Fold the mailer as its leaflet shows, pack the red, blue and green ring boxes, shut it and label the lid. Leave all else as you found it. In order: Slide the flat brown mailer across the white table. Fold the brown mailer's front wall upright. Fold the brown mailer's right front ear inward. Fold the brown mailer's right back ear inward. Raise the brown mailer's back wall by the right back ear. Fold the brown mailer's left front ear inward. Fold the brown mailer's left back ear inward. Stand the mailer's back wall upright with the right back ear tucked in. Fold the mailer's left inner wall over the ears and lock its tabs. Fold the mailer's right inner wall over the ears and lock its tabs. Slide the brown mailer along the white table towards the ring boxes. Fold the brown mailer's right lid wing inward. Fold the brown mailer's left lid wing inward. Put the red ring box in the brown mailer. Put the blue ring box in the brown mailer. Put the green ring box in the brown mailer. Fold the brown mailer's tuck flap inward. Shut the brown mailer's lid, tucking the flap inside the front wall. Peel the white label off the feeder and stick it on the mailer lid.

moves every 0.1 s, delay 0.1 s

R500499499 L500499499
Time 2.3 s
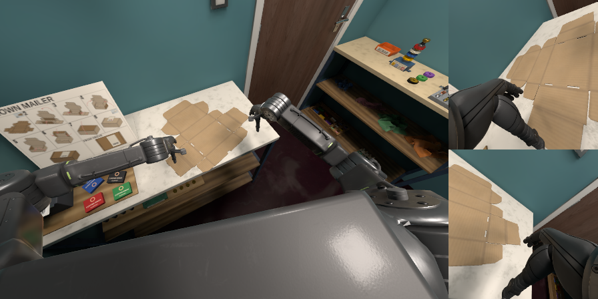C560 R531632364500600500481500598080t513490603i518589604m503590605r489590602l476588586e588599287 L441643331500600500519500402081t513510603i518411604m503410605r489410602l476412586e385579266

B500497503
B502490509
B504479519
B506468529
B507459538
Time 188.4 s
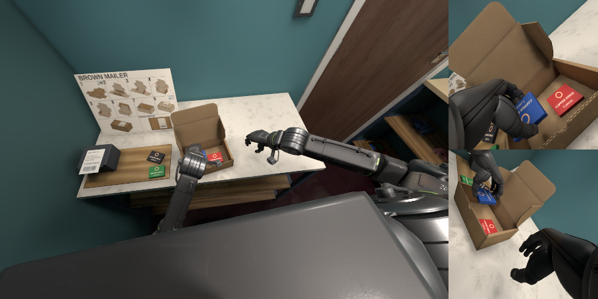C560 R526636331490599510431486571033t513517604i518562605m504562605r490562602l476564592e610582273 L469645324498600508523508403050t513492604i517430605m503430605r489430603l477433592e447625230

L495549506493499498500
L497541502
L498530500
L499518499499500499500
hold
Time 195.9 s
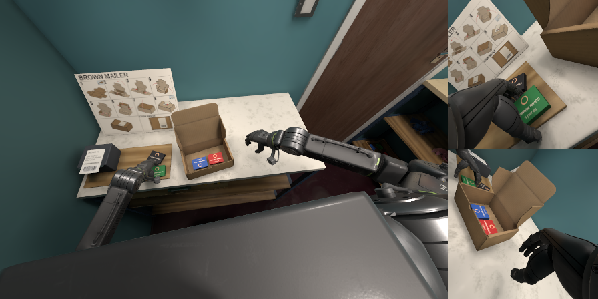C560 R526636331490599510431486571033t513517604i518562605m504562605r490562602l476564592e611582274 L417662313500600500516500401067t513500605i517421606m503421605r489421602l477420590e405615216

Lt500490500i500510500m500510500r500510500l500506500
L500500501t500502500i500499500m501500500r500505500l500504500
Lt500495500i501500500m501500500r500501500l500501500
Lt500488499i500503499m500501499
Lt500483498i500507499m500504499r500502500
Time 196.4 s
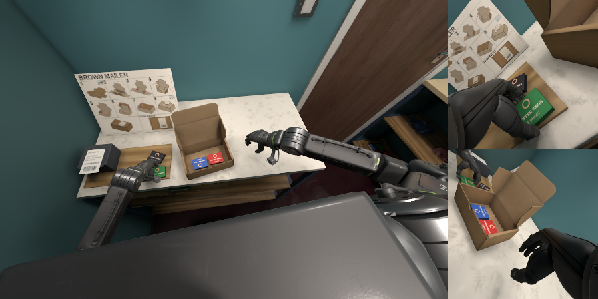C560 R526636331490599510431486571033t513517604i518562605m504562605r490562602l476564592e611582274 L417662313500600500516500401053t513495605i517429606m504430605r489432602l477432592e406615217

Lt500485499
Lt500485498i500510499m500507499l500503500
hold
hold
L500482499502500500500i500508500
L500463499504500500500
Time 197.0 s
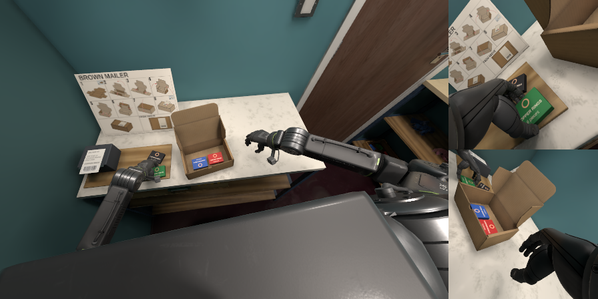C560 R526636331490599510431486571033t513517604i518562605m504562605r490562602l476564592e611582274 L417662314500600500516500401050t513492604i518430605m503431605r489432602l477435592e406615217

L500444498508500501500
L504435497511500502500e487490492
L520441495511501502500
L539454494510501501500
L558472492508502501500
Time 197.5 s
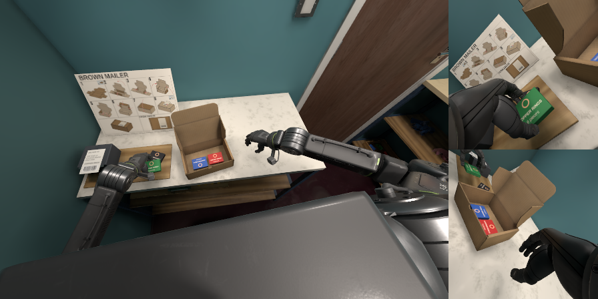C560 R526636331490599510431486571033t513517604i518562605m504562605r490562602l476564592e611582274 L418643313498600510516510402050t514492604i518430605m503431605r489432602l477435592e402612214

L568484492506502500500
L574492492505502500500
L575495492504502500500
L576496492504502500500
L575497494504502500500t499484498r500503499e560516504
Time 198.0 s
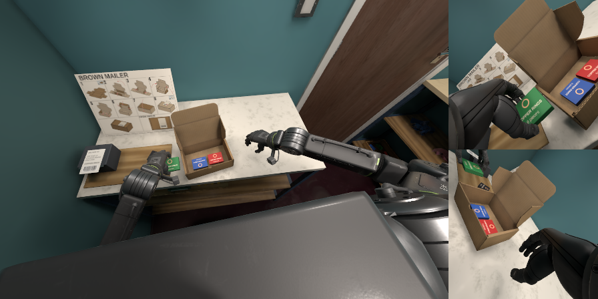C560 R526636331490599510431486571033t513517604i518562605m504562605r490562602l476564592e610582274 L443636311497598518513518403050t514493604i518430605m503431605r489432602l477435592e417620215

L573499505502499500500e566514514
L568502518499496499500
L554508534495493499500
L538516544492491498500e547502553
L518527545489492497500e527499552
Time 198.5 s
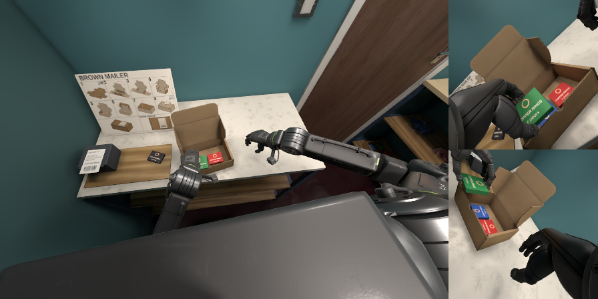C560 R526636332490599510431486571033t513517604i518562605m504562605r490562602l476564592e610582274 L470637315497598519516519403050t513493604i518430605m503431605r489432602l477435592e441625222

L502537539488494497500e507497546
L494546527488496497500e493497534
L492550515490498497500e487498522
L494544506493499498500e489499511
L496533501
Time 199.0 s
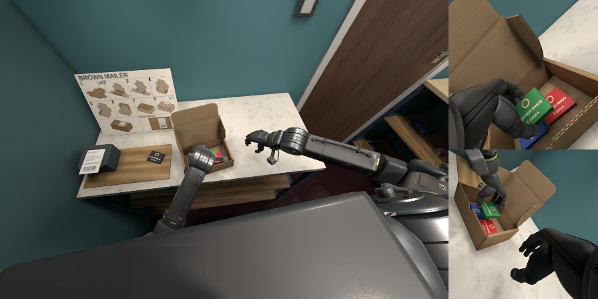C560 R526636331490599510431486571033t513517604i518562605m504562605r490562602l476564592e610582273 L475651328499600504524504403050t513493604i518430605m503431605r489432602l477435592e446625238

L498519499
hold
L498503499500500499500
hold
hold
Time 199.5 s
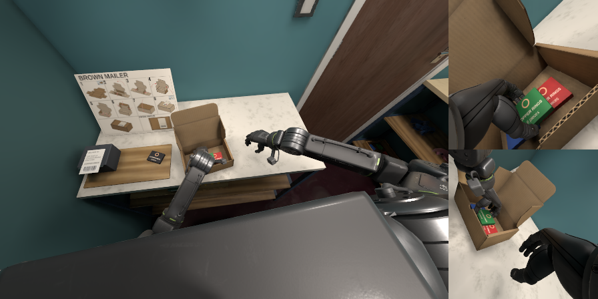C560 R526636331490599510431486571033t513517604i518562605m504562605r490562602l476564592e610582274 L474660329500600500524500403050t513493604i518430605m503431605r489432602l477435592e445624239

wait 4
L499499499
hold
hold
Lt499492500i500504500m500503500r500501500
Lt501500500i500501500m500501500r500501500
Lt500501500i500499500m500499500r500499500l500499500
Lt500501500i500498500m500498500r500498500l500498500
Lt500501500i500497500m500497500r500497500l500497500
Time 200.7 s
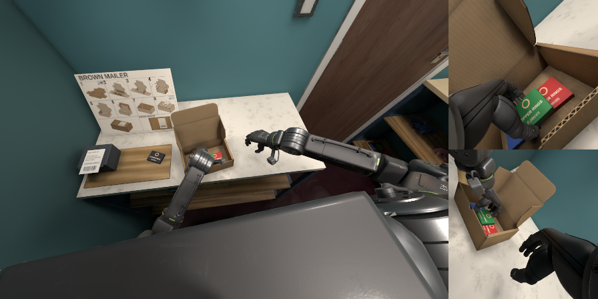C560 R526636331490599510431486571033t513517604i518562605m504562605r490562602l476564592e610582274 L474660329500600500524500403052t514495604i518430605m503431605r489432602l477435592e444624239

Lt500502500i500497500m500497500r500497500l500496500
Lt500507500i500492500m500491500r500490500l500488498
Lt499506500l500488498
hold
Ll500496499
